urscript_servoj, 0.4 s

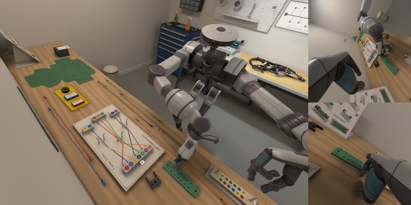R joints 121 -2 -97 82 -130 82 -89, 774 282 10, 4 -1 -100, 100 -4 4, 7, tips 24 39 133, 26 78 135, 8 54 93. L joints 112 63 -44 70 114 -84 -91, 823 529 327, 60 -10 -79, -1 99 -12, 9, tips 22 -37 153, 24 -79 154, 9 -54 93. Torso joints 356. Base. Camera 1207 352 777, -59 -45 -67, -68 72 11
servoj([2.1115, -0.0267, -1.6911, 1.4261, -2.2697, 1.4353, -1.5528]) # right
rq_move(241) # right
set_thumb([0.024, 0.039, 0.133]) # right
set_index([0.026, 0.078, 0.135]) # right
set_middle([0.008, 0.054, 0.093]) # right
servoj([1.9482, 1.1004, -0.7634, 1.2194, 1.9833, -1.4628, -1.5807]) # left
rq_move(235) # left
set_thumb([0.022, -0.037, 0.153]) # left
set_index([0.024, -0.079, 0.154]) # left
set_middle([0.009, -0.054, 0.093]) # left
set_torso([0.356])
set_base([0.000, 0.000, 0.0000])

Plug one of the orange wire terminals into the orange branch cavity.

servoj([2.0999, -0.0284, -1.7009, 1.4231, -2.2805, 1.4267, -1.5447]) # right
rq_move(239) # right
rq_move(234) # left
set_index([0.023, -0.079, 0.154]) # left
set_middle([0.009, -0.055, 0.093]) # left
set_base([0.000, 0.000, 0.0001])
